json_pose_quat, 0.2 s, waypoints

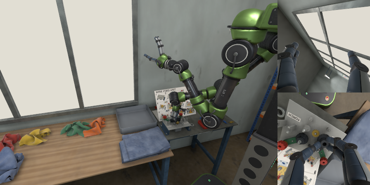R 472 112 136, -2 4 -100, -26 96 5, 12, tips 0 -15 145, 12 15 146, -12 13 146. L 561 326 739, 77 16 62, 60 13 -79, 126, tips 0 75 145, 12 -74 147, -12 -74 147. Base. Camera -204 973 924, 73 -52 -45, -58 -81 -1
{"right": {"position": [0.472, 0.112, 0.136], "rotation": [0.005, 0.131, -0.991, -0.022], "gripper": 0.012, "thumb": [0.000, -0.015, 0.145], "index": [0.012, 0.015, 0.146], "middle": [-0.012, 0.013, 0.146]}, "left": {"position": [0.561, 0.326, 0.739], "rotation": [0.699, -0.340, 0.276, -0.566], "gripper": 0.126, "thumb": [0.000, 0.075, 0.145], "index": [0.012, -0.074, 0.147], "middle": [-0.012, -0.074, 0.147]}, "base": [0.000, 0.000, 0.000]}

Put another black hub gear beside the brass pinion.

{"right": {"position": [0.472, 0.112, 0.133], "rotation": [0.006, 0.131, -0.991, -0.022], "gripper": 0.000, "thumb": [0.000, -0.007, 0.142], "index": [0.012, 0.006, 0.143], "middle": [-0.012, 0.007, 0.144]}}
